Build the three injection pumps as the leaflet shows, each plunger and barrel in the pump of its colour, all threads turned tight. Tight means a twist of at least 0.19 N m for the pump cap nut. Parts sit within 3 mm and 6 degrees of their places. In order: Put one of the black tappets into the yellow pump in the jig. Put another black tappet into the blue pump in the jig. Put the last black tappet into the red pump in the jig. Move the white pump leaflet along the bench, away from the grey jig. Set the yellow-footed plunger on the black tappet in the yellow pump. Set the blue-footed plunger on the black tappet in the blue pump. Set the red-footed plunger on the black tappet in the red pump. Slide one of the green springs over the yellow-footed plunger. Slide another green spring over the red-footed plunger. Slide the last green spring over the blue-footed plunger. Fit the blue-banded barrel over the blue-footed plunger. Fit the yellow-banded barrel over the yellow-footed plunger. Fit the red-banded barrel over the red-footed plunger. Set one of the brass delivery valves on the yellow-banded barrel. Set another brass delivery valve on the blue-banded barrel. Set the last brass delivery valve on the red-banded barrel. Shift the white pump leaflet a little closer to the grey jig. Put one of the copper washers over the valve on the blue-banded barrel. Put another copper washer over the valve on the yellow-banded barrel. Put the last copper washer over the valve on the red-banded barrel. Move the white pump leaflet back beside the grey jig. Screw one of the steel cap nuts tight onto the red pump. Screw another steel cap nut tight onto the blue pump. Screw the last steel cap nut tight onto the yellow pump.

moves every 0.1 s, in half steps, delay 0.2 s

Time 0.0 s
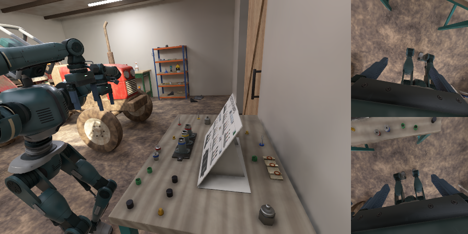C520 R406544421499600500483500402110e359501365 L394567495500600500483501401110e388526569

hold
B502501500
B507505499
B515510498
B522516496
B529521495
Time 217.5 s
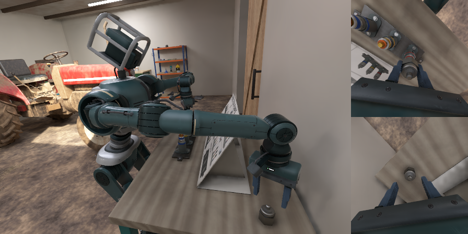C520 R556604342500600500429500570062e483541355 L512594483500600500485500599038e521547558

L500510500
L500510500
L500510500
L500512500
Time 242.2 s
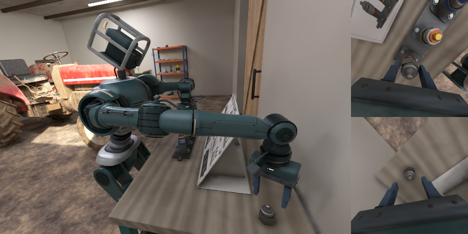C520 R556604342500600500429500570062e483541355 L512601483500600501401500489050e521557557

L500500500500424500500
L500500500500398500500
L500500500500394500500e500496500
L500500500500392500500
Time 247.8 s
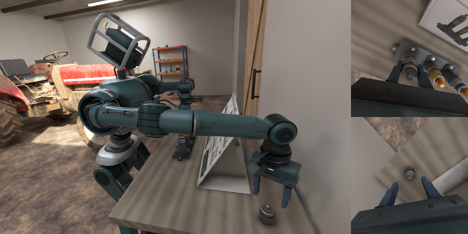C520 R556604342500600500429500570062e483541355 L512602483500600501472501404038e521557557

L500500500500528500500
L500500500498528501500
L500500500498528501500
L500500500500528500500
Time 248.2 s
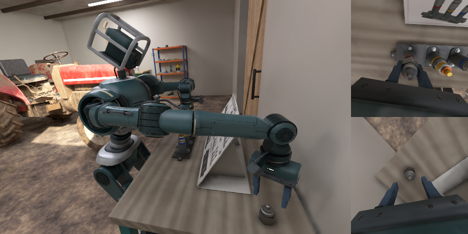C520 R556604342500600500429500570062e483541355 L512602483500600501452501412038e521557557

L500500500500528500500
L500500500498524501500
L500500500498516501500
L500500500500512500500
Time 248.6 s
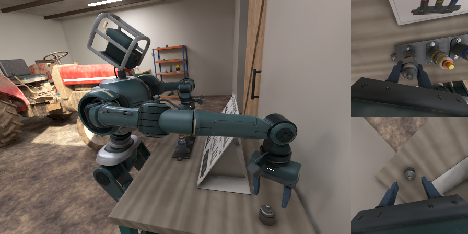C520 R556604342500600500429500570062e483541355 L512602483500600501436501423038e520557557

L500500500500512500500
L500500500500512500500
L500500500500496500500
hold
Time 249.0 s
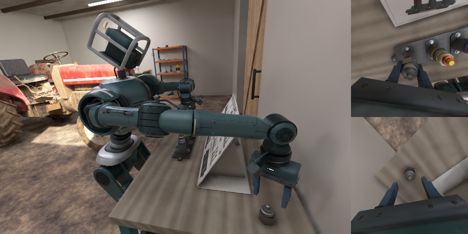C520 R556604342500600500429500570062e483541355 L512602483500600501429500429038e521557557

hold
hold
hold
R500514500
R501532502500498500500
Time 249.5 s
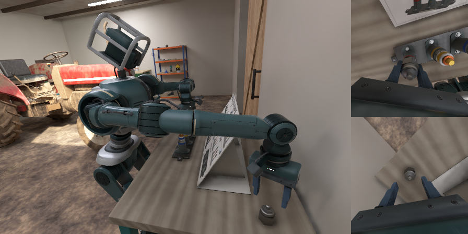C520 R556604342500600500429500570062e483541355 L512602483500600501431501428038e521557557

R499552502
R498562501
R499556498
R502544499
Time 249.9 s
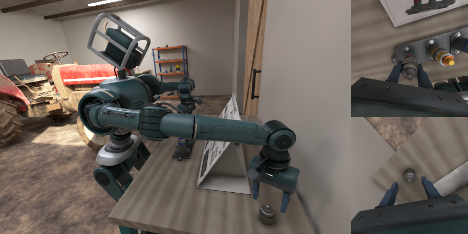C520 R556614342500600500428500570062e484545355 L512602483500600501431501428038e521557557

R500532500
R500524500500500500471 L500500500500498500513
R500512500
hold
